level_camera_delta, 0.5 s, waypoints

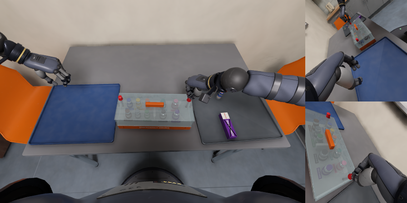R 165 514 357, -1 100 2, -63 -2 77, 0, tips 14 39 124, 17 49 125, 6 43 68, -9 40 61, -20 39 55. L -390 462 387, 0 100 1, -100 0 -8, 26, tips 15 -26 124, 24 -67 126, 7 -67 125, -10 -40 66, -21 -39 59. Base. Head -1 58. Camera 1378, 0 84 54, 100 0 0

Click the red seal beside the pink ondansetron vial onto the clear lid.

R503509499498500499500t502509497i501493497m500501499r499501499l500501499 L500502504499500500501t500501500i500500500r500500499l499500500 B500500501 E500500
